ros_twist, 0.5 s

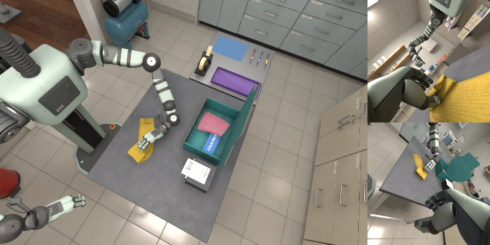R 422 -300 155, 0 1 -100, 42 91 1, 40, tips 13 13 104, 17 66 105, 3 65 105, -10 66 102. L 470 45 37, -19 -64 -74, 21 71 -67, 32, tips 13 -17 105, 17 -62 105, 3 -62 105, -11 -62 102. Base. Camera 758 -142 929, -18 41 -89, 86 50 5

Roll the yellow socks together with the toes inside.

right_twist: {linear: {x: 0.000, y: 0.002, z: 0.000}, angular: {x: 0.00, y: 0.00, z: 0.00}}
right_gripper: {position: 0.040}
right_thumb: {thumb_x: 0.000, thumb_y: 0.000, thumb_z: 0.000}
right_index: {index_x: 0.000, index_y: 0.000, index_z: 0.000}
right_middle: {middle_x: 0.000, middle_y: 0.000, middle_z: 0.000}
right_ring: {ring_x: 0.000, ring_y: 0.000, ring_z: 0.000}
left_twist: {linear: {x: 0.002, y: 0.006, z: 0.091}, angular: {x: 0.76, y: -0.21, z: 0.00}}
left_gripper: {position: 0.060}
left_thumb: {thumb_x: 0.000, thumb_y: 0.031, thumb_z: 0.000}
left_index: {index_x: 0.000, index_y: -0.029, index_z: -0.001}
left_middle: {middle_x: 0.000, middle_y: -0.028, middle_z: -0.001}
left_ring: {ring_x: 0.000, ring_y: -0.031, ring_z: 0.000}
cmd_vel: {linear: {x: 0.000, y: 0.000}, angular: {z: 0.000}}
